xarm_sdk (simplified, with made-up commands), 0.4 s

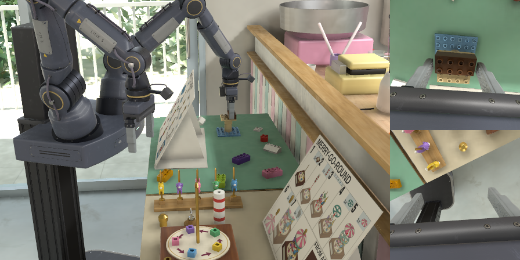R 353 -286 244, 0 0 -100, 0 -100 0, 110. L 417 469 88, 0 1 -100, 34 -94 -1, 73. Base. Camera 911 -1476 747, -30 89 -34, 95 31 -2
right.set_servo_cartesian([352.7, -285.8, 243.6, -180.0, 0.1, 0.0])
right.set_gripper_position(850)
left.set_servo_cartesian([417.1, 469.4, 88.2, -179.6, -0.3, 20.1])
left.set_gripper_position(561)
base.move(0.0, 0.0, 0.0)

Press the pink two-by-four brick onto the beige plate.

right.set_servo_cartesian([352.7, -285.7, 243.2, -180.0, 0.1, 0.0])
left.set_servo_cartesian([422.4, 460.5, 119.2, -180.0, -0.1, 18.4])
